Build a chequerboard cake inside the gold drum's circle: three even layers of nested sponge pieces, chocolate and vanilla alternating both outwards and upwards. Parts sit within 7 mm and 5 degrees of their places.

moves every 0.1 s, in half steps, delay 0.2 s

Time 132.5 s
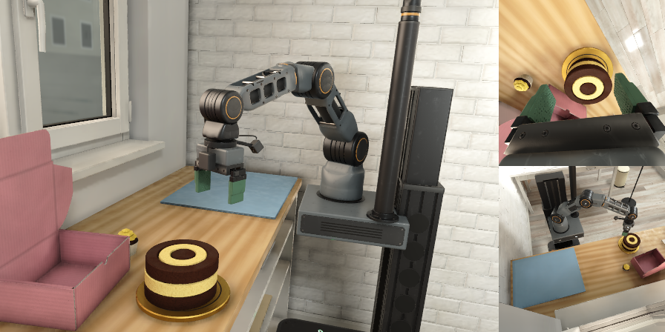C512 R487561463500600500574500433094e543497524

R494500501 B497500500
R491500503 B495500500
R486500503 B493500500
R483500503 B491500500
R481500504 B490500500
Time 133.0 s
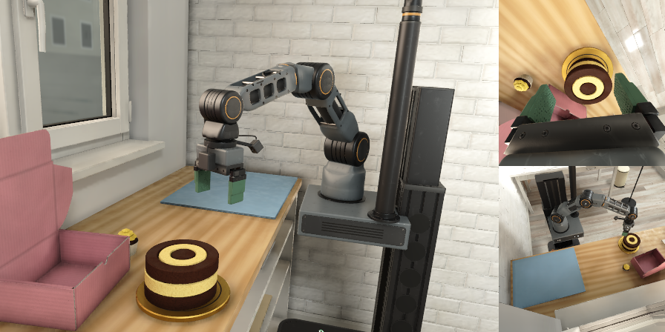C512 R487561463500600500574500433094e544498523

R477500506 B488500500
R473500508 B487500500
R471500507 B485500500
R471498507 B485500500
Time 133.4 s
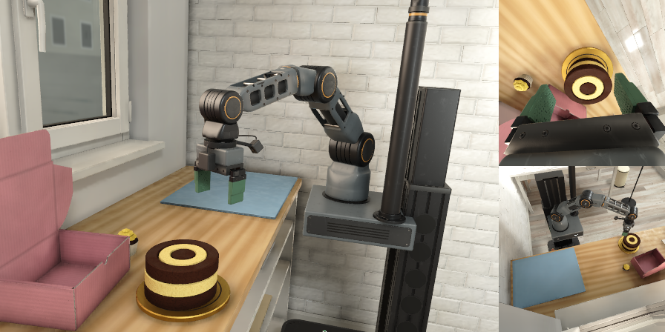C512 R487561462500600500574500433094e545500522

R468500508 B484500500
R468500508 B483500500
R468502508 B483500500
R469500506 B484500500
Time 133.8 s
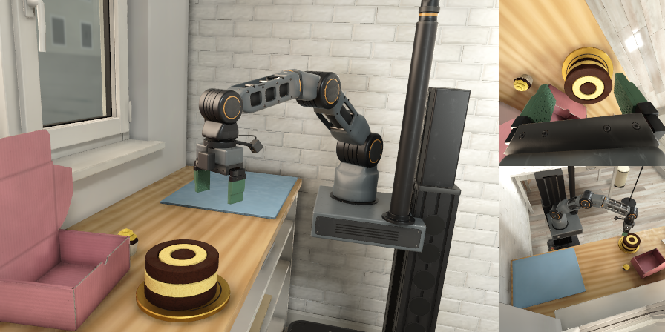C512 R486561463500600500574500433094e548505520

R468500508 B484500500
R470500509 B484500500
R474500506 B485500500
R474500506 B487500500
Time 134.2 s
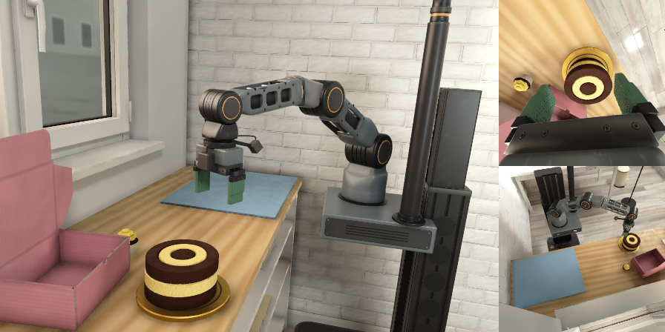C512 R487561463500600500574500433094e550509518

R475502505 B488500500
R481500504 B490500500
R483500503 B491500500
R486500503 B493500500
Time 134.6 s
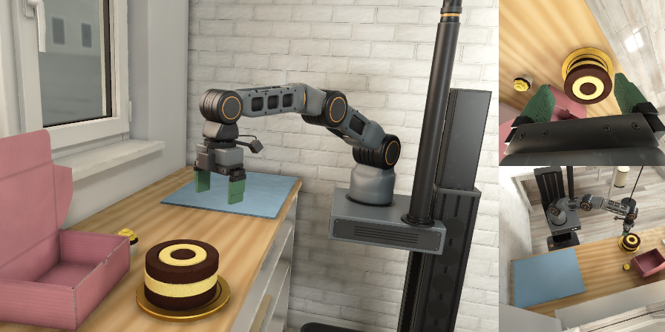C512 R487561462500600500574500433094e552517516

R491500503 B495500500
hold
R496500502
R496502502
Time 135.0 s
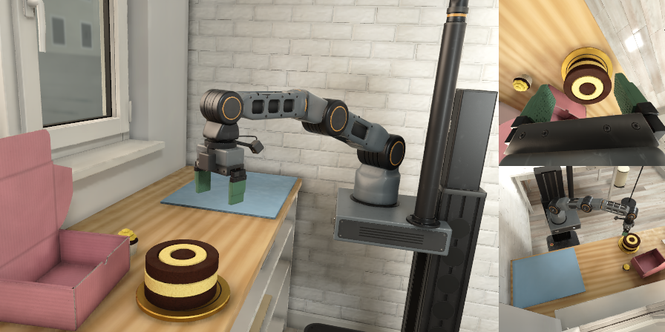C512 R487561462500600500574500433094e553521515

R498500503 B500500501
B500500502
R499498502 B500500503
R496502502 B500500504
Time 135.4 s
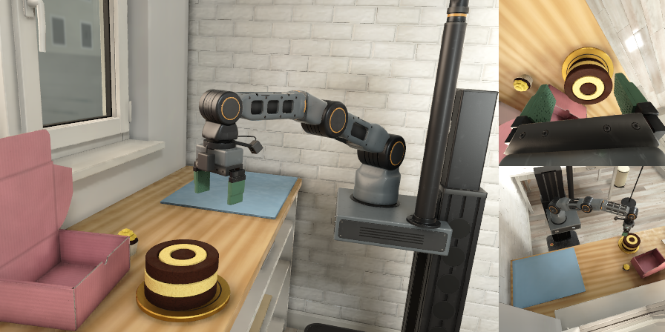C512 R487561463500600500574500433094e553521515

R498502503500502500500 B500500505
R497500505 B500500506
R495498507 B500500506
R493500510500502500500 B500500507
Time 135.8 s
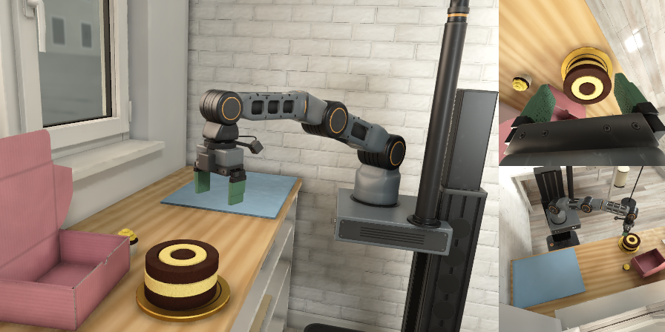C512 R487561462500600500574500433094e553521514

R492500511 B500500507
R491498513500502500500 B500500508
R489500515500504500500 B500500509
R491500516 B500500510
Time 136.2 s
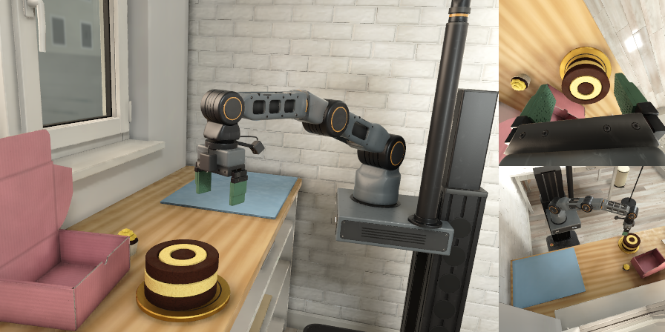C512 R488561461500600500575500434094e553521514

R490500517500504500500 B500500510
R487498518500504500500 B500500510
R485500519500504500500 B500500511
R487500520500504500500 B500500512
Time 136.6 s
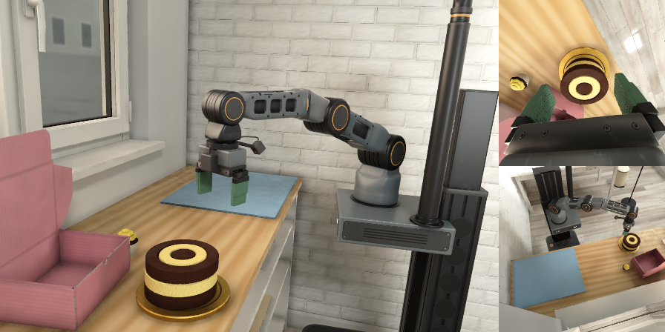C512 R488561461500600500575500434094e553519514

R485498522500504500500 B500500513
R484500523500504500500 B500500514
R484500523500504500500 B500500514
R482500524500506500500 B500500515
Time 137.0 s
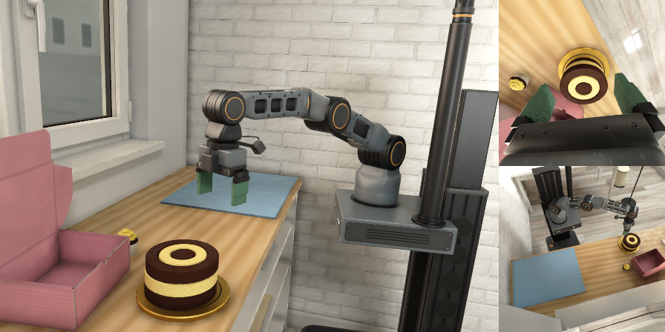C512 R489561460500600500575500434094e554518513

R479500527500506500500 B500500515
R481500528500506500500 B500500516
R479500529500506500500 B500500516
R479498529500506500500 B500500517
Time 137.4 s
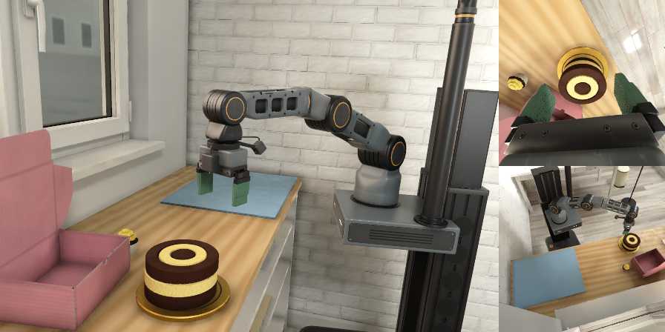C512 R489561459500600500576500435094e554517513

R477500530500506500500 B500500518
R478500532500508500500 B500500519
R478500534500508500500 B500500519
R476500535500508500500 B500500519
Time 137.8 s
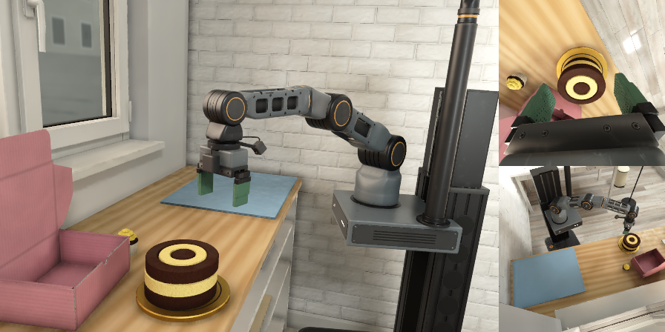C512 R489561459500600500576500435094e554516512

R474500536500508500500 B500500519
R473498536500508500500 B500500520
R473498535500508500500 B500500521
R474500537500506500500 B500500522
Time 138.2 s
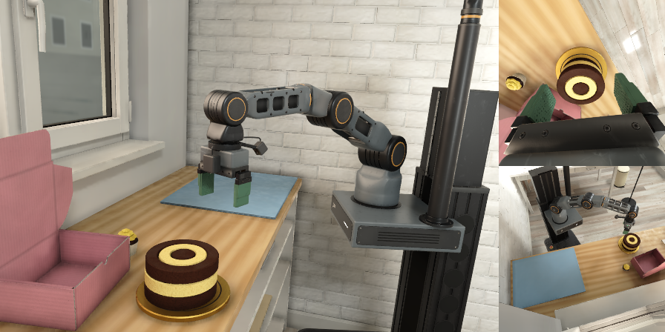C512 R490561459500600500576500435094e555515512

R473500539500508500500 B500500522
R472500541501508502500 B500500522
R470500542501508502500 B500500522
R469500542500508500500 B500500522
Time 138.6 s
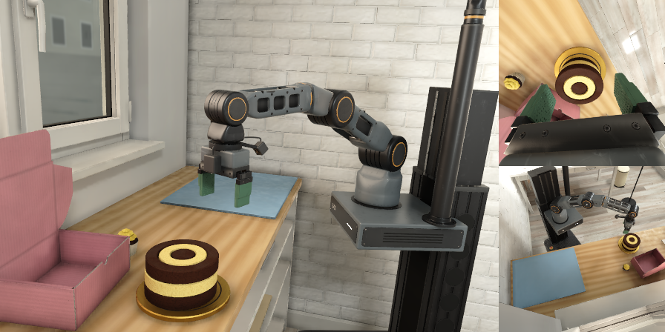C512 R490561458500600500576500435094e555513512

R469500543500510500500 B500500523
R469500542500510500500 B500500524
R468498542500510500500 B500500524
R468500543500508500500 B500500524
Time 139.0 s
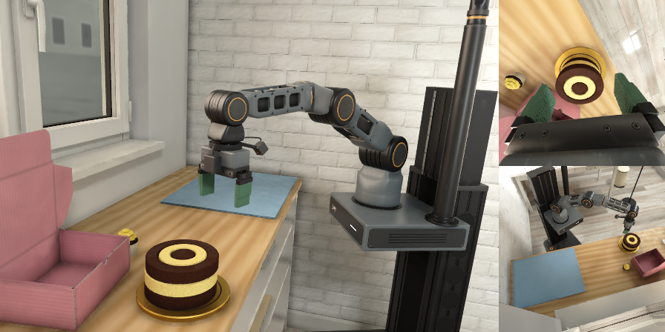C512 R490561458500600500576500435094e556512511

R467500545500508500500 B500500524
R467498546500510500500 B500500525
R467500545500510500500 B500500525
R467500547500510500500 B500500525
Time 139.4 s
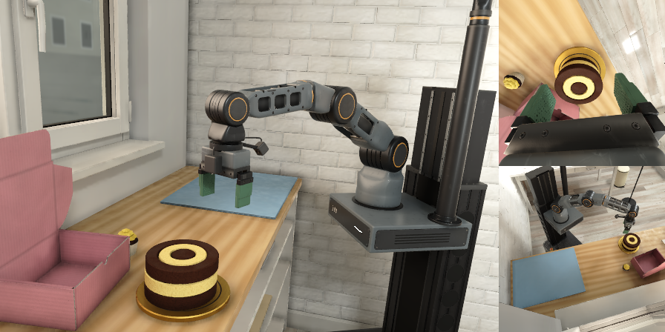C512 R490561457500600500577500436094e556511511

R467500548500510500500 B500500526
R466500547500510500500 B500500526
R465500546500510500500 B500500526
R463500548500510500500 B500500526
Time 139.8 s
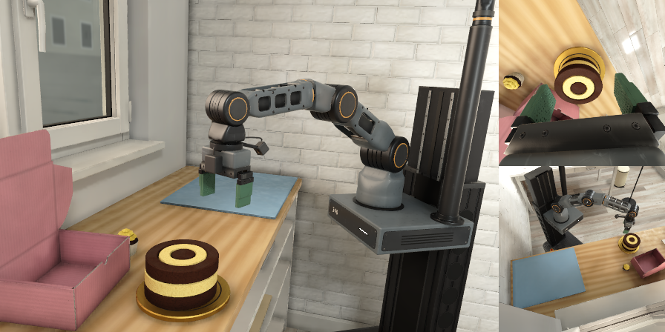C512 R491561457500600500577500436094e557510510

R463500550500510500500 B500500526
R465500550501512502500 B500500526
R464500549501512502500 B500500526
R465498548500510500500 B500500527
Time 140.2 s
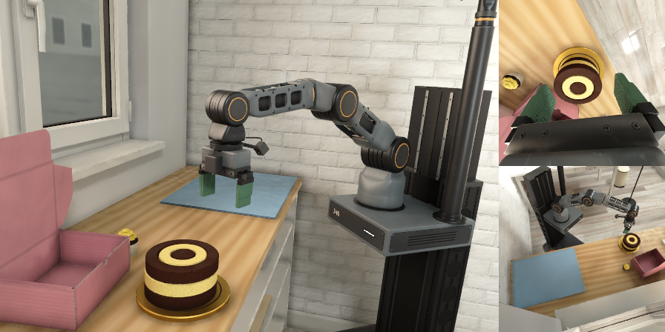C512 R491561457500600500577500436094e557510510

R465500549500510500500 B500500527
R464500550502510499500 B500500526
R464500551502510499500 B500500526
R463500551500510500500 B500500526
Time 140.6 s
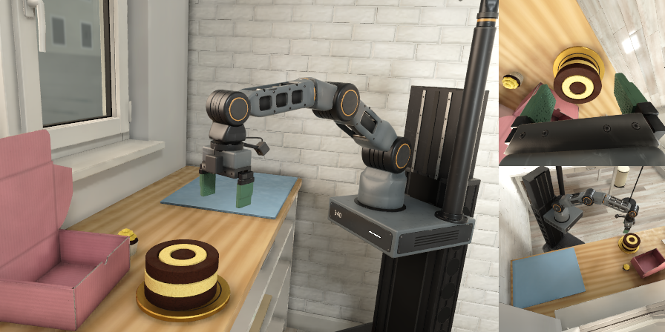C512 R491561457500600500577500436094e557509509

R464500549500510500500 B500500527
R465500548500510500500 B500500526
R464500547500512500500 B500500526
R463500549500512500500 B500500526
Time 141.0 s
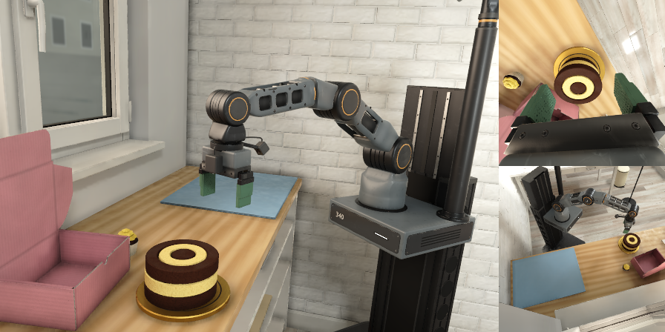C512 R491561457500600500577500436094e558509508

R463500550500510500500 B500500526
R464500549500510500500 B500500526
R465500548500510500500 B500500526
R464500549500510500500 B500500526
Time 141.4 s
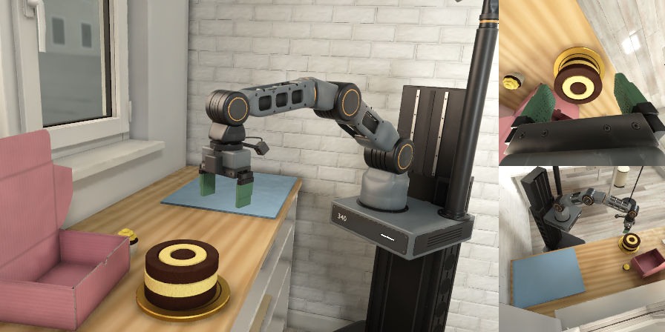C512 R491561457500600500577500436094e558509508

R463500549500510500500 B500500525
R464500548500510500500 B500500525
R466500549500510502500 B500500525
R467500548500510502500 B500500525
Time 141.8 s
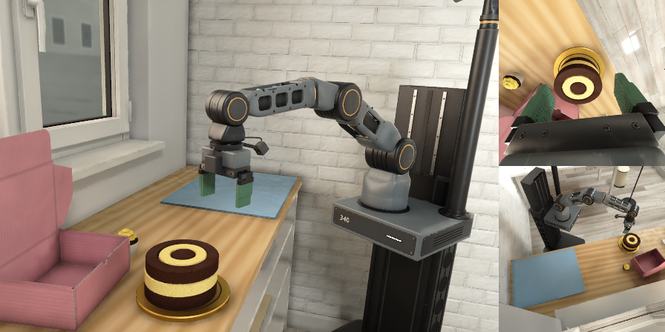C512 R490561457500600500577500436094e558509508

R466498547500510500500 B500500524
R465500545500510500500 B500500524
R466500546502510500500 B500500524
R467500546502510500500 B500500523
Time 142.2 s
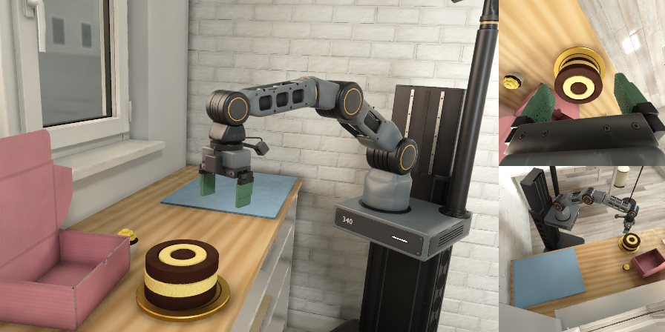C512 R490561458500600500577500436094e559509507

R467500543500510500500 B500500523
R468500545500510500500 B500500522
R469500544500510500500 B500500522
R468500544500508500500 B500500522
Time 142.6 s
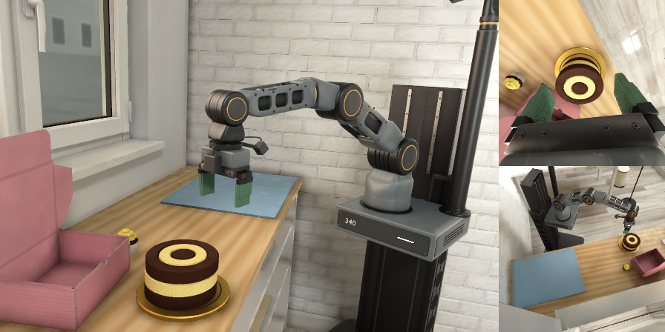C512 R490561458500600500576500435094e559509507

R470500541500508500500 B500500522
R471500539500508500500 B500500521
R471500541500510500500 B500500520
R470500540500510500500 B500500520
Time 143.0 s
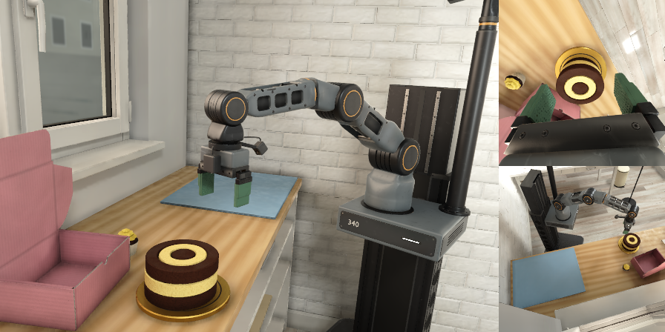C512 R490561458500600500576500435094e559510507

R472500538500508500500 B500500520
R473498536500508500500 B500500519
R473500538500508500500 B500500518
R474500538500508500500 B500500517
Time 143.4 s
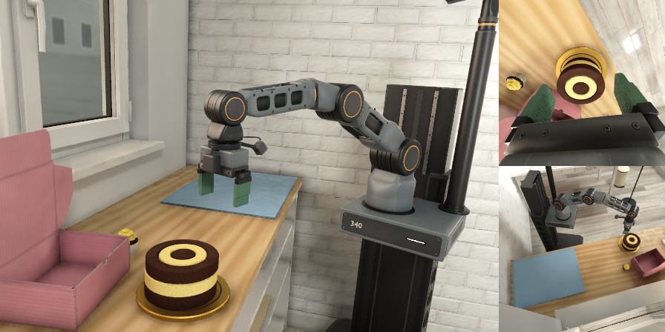C512 R490561459500600500576500435094e559510506

R476500536500506500500 B500500517
R476500533502506500500 B500500517
R476500531502508500500 B500500517
R478500529500508500500 B500500516
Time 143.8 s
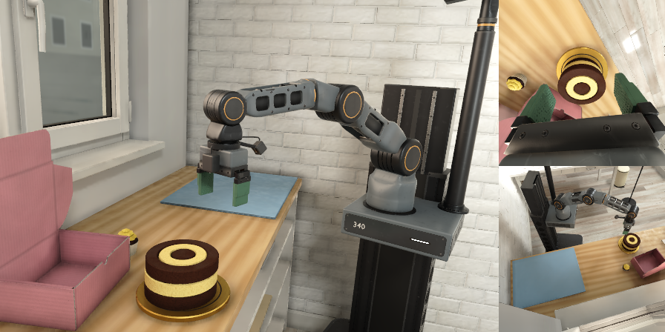C512 R489561459500600500576500435094e559510507

R477500531499506502500 B500500515
R477500531499506502500 B500500514
R479500529500506500500 B500500513
R481500528500506500500 B500500513
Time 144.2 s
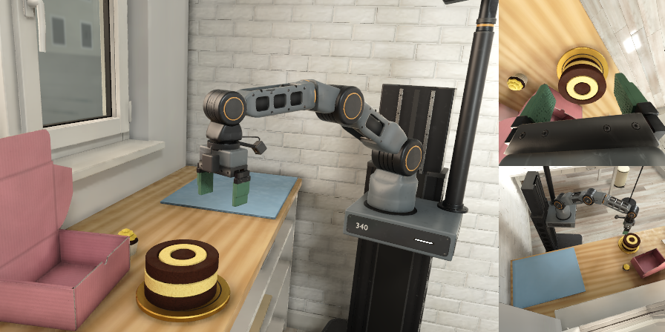C512 R489561460500600500575500434094e559511506

R481500526500506500500 B500500512
R482500524500506500500 B500500512
R484500522500504500500 B500500511
R486500523500504500500 B500500510
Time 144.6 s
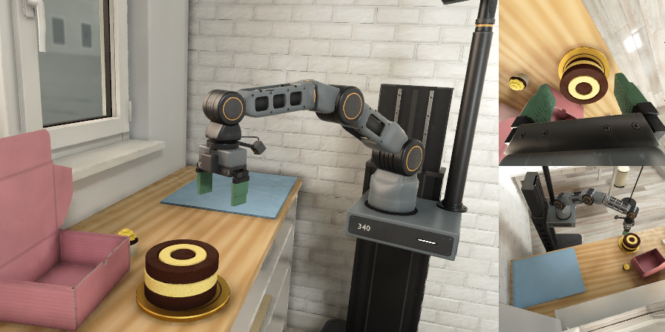C512 R488561460500600500575500434094e559512506

R486498522500504500500 B500500509
R484500520500504500500 B500500509
R487502517500504500500 B500500509
R490500515500504500500 B500500508
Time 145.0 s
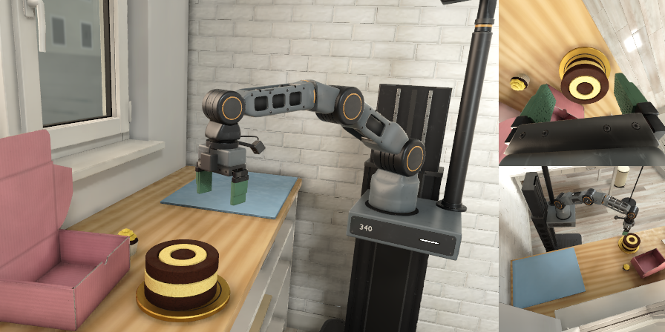C512 R488561461500600500575500434094e559512507

R489498517500504500500 B500500506
R487500516 B500500506
R490500513500502500500 B500500505
R492500510500502500500 B500500505
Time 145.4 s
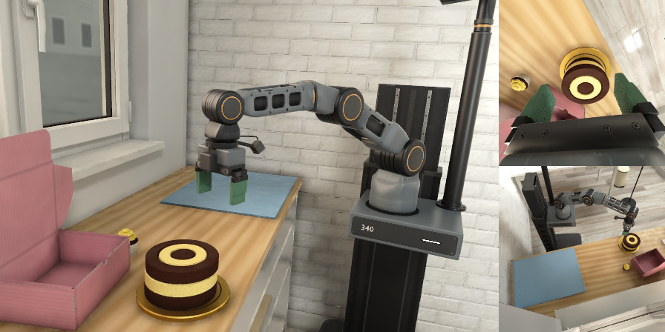C512 R488561461500600500574500433094e559512507

R494498510500502500500 B500500504
R494500510500502500500
R495500507 B500500502
R496500505500502500500
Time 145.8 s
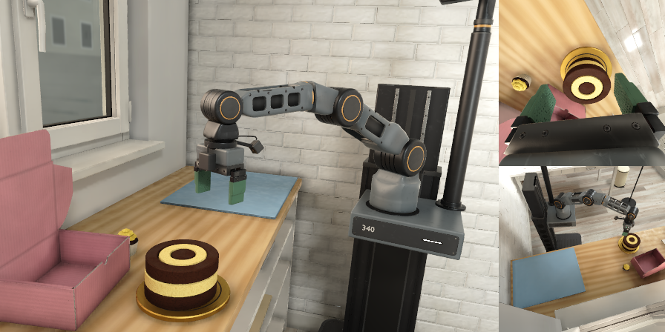C512 R487561462500600500574500433094e559512507

R496500505
R499500502
R502500501 B501500500
R504500500
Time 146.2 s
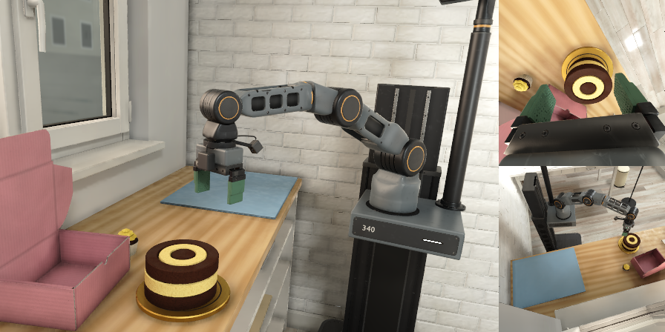C512 R486561463500600500574500433094e559513507

R503500503 B503500500
R504500506 B504500500
R503500508 B505500500
R503500508 B505500500
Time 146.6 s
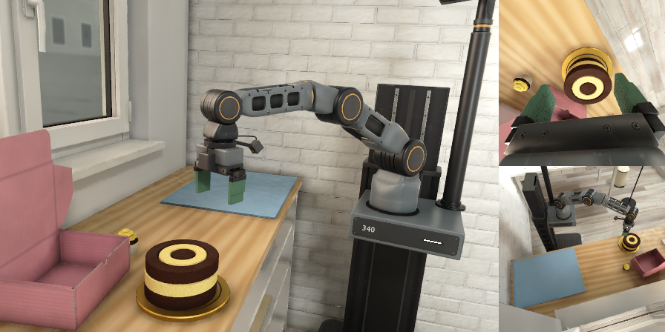C512 R487561463500600500574500433094e559512507

R505498513 B505500500
R505500513 B506500500
R507500514 B508500500
R507500514 B509500500
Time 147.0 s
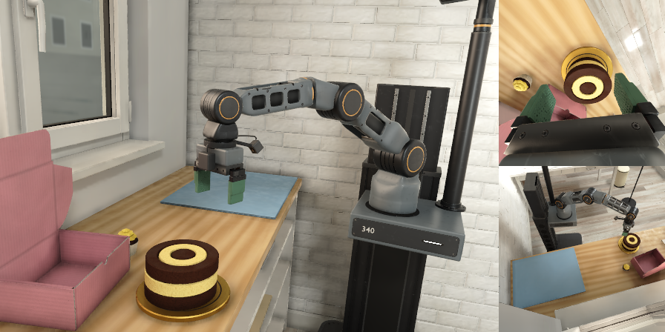C512 R487561463500600500574500433094e559508506

R506500516 B509500500
R508498518 B509500500
R509498519 B510500500
R509500519 B511500500
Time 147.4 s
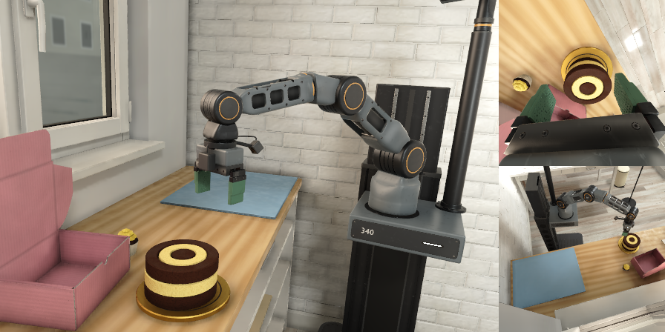C512 R487561463500600500574500433094e560503505

R510500522 B512500500
R511500524 B513500500
R511498524 B513500500
R511500524 B514500500
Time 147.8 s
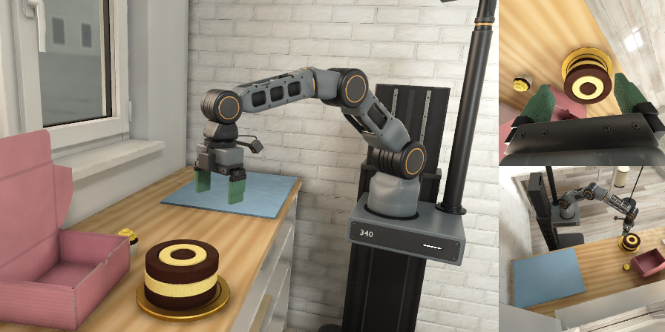C512 R487561463500600500574500433094e560499503

R511500526 B514500500
R513500527 B515500500
R513500527 B515500500
R514498530 B516500500
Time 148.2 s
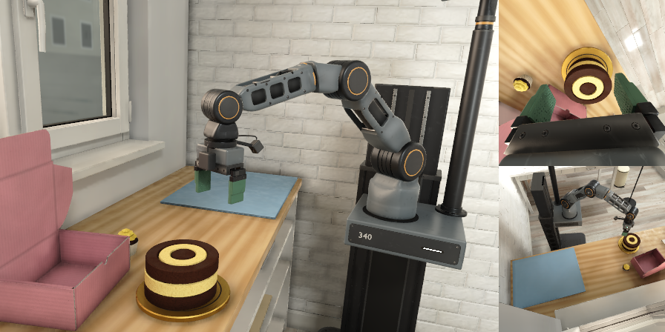C512 R487561463500600500574500433094e560494501

R514500530 B516500500
R514498530 B517500500
R514500530 B517500500
R513500531 B517500500
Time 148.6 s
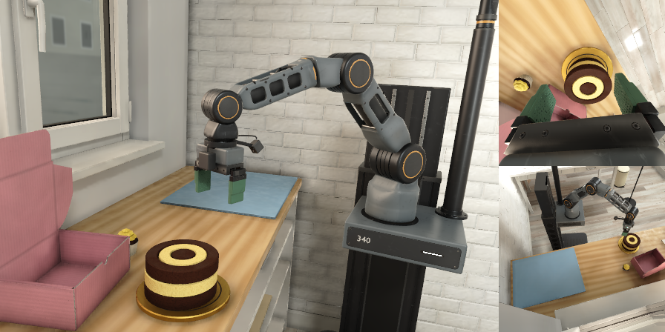C512 R487561463500600500574500433094e561491499

R515500532 B517500500
R517498533 B517500500
R515500532 B518500500
R514500534 B518500500
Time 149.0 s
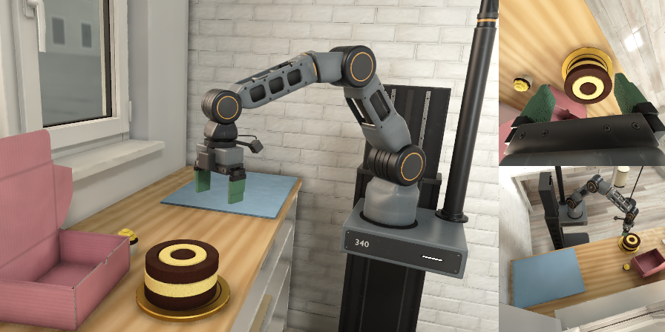C512 R487561463500600500574500433094e561486496

R515500532 B518500499
R515498532 B518500500
R515498532 B518500500
R515500532 B518500500
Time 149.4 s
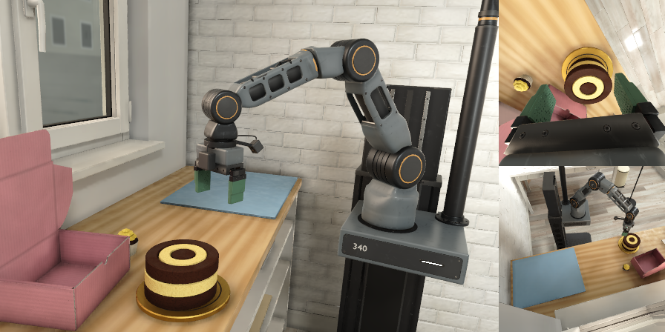C512 R487561463500600500574500433094e561483492

R517500533 B518500500
R515500532 B518500500
R515500532 B518500500
R515500532 B518500500
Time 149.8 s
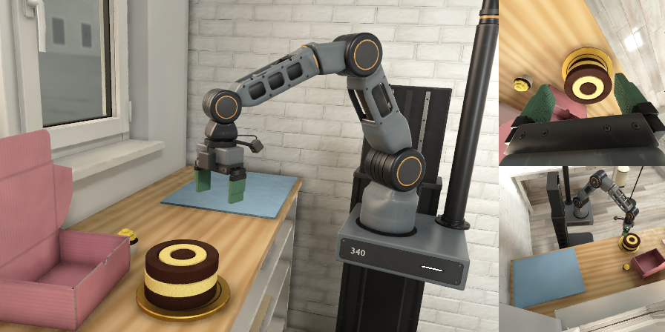C512 R487561463500600500574500433094e561481488

R515500532 B517500500
R514500530 B517500500
R514498530 B517500500
R514498530 B516500500
